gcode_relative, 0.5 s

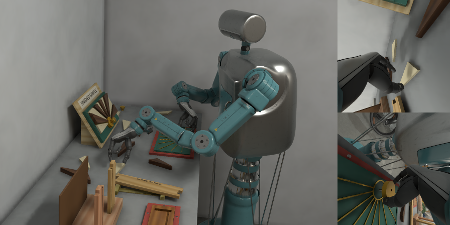R 281 -154 823, 33 37 -87, -75 67 0, 32, tips 15 14 124, 15 77 125, 6 45 63. L 609 144 810, 13 52 -85, -97 24 0, 26, tips 15 -18 125, 15 -75 126, 6 -44 74. Base. Camera 604 1552 1529, -13 -93 -34, -99 11 7

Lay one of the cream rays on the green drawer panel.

T1 G91 G1 X0.6 Y-0.4 Z-9.6 A0.0 B0.0 C0.0 S16.9
T2 G91 G1 X-0.3 Y-0.6 Z-31.3 A0.0 B0.0 C-0.5 S22.7
T2 M100 (thumb) -0.2 -4.2 0.0
T2 M100 (index) 0.1 4.2 0.0
